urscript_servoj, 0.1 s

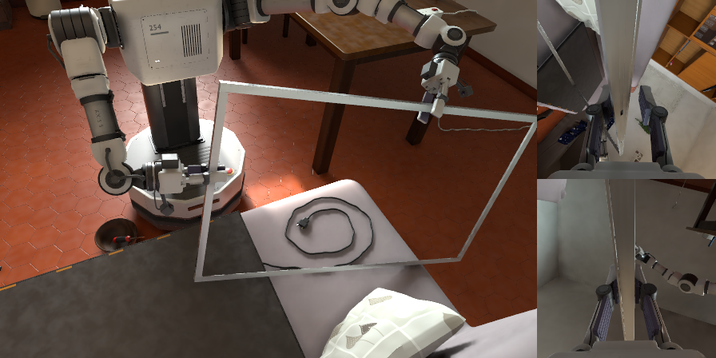R joints 119 4 76 -89 78 28, 698 -66 841, 21 97 -11, -95 17 -27, 14. L joints 121 33 37 51 -70 -156, 775 456 928, 63 -65 -42, 59 5 81, 33. Torso joints 405. Camera 1262 -254 1465, -59 33 -73, 43 90 7
servoj([2.0802, 0.0632, 1.3215, -1.5506, 1.3672, 0.4817]) # right
rq_move(218) # right
servoj([2.1060, 0.5750, 0.6491, 0.8908, -1.2140, -2.7149]) # left
rq_move(167) # left
set_torso([0.405])

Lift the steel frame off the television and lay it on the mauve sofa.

servoj([2.0810, 0.0635, 1.3180, -1.5589, 1.3678, 0.4950]) # right
rq_move(239) # right
servoj([2.1106, 0.5820, 0.6479, 0.8843, -1.2213, -2.7124]) # left
rq_move(138) # left
